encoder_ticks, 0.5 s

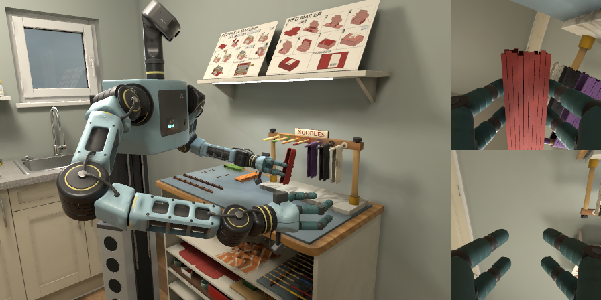R joints 18 56 -39 93 1 22 -37, 587 -211 1092, 75 66 0, -66 75 0, 36, tips 18 -26 131, 19 26 131, -19 26 131, -19 -26 131. L joints -36 34 6 120 -47 11 3, 459 256 1048, 92 -39 -8, 36 89 -28, 35, tips 19 25 130, 19 -25 131, -19 -25 131, -19 26 131. Torso joints 841. Base. Camera 584 -904 1368, -30 93 -20, 95 30 -2
2254,2685,1608,3105,2058,2297,1628,36,18,-26,131,19,26,131,-19,26,131,-19,-26,131,1641,2432,2113,3414,1516,2176,2077,35,19,25,130,19,-25,131,-19,-25,131,-19,26,131,841,0,0,2048

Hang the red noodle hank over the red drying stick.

2253,2684,1608,3104,2058,2298,1628,36,19,-26,132,19,26,131,-19,26,131,-19,-26,131,1671,2403,2211,3346,1519,2394,1911,20,19,21,129,19,-19,129,-19,-18,129,-19,19,129,841,0,0,2048
